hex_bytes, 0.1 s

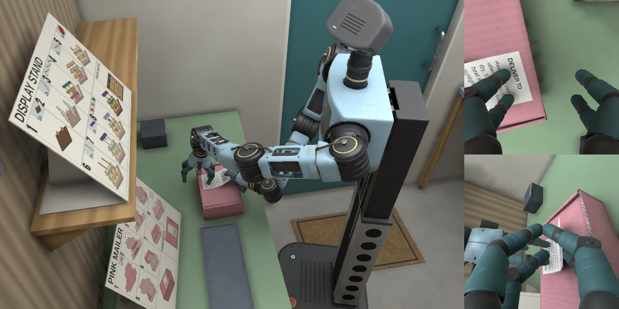R -38 1117 1041, -66 28 70, 46 88 9, 0, tips 19 -5 130, 19 8 130, -19 35 131, -19 3 129. L -163 1155 1041, -17 99 0, -99 -17 -1, 77, tips 18 48 131, 19 -45 131, -19 -45 131, -19 48 131. Base. Camera 2068, -2 70 71, 100 2 0

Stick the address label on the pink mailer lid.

800800800800800800FFF8008008008008008008008008008008008008007E18098008008004238008008008007FF80D8007F3800800800800800800800
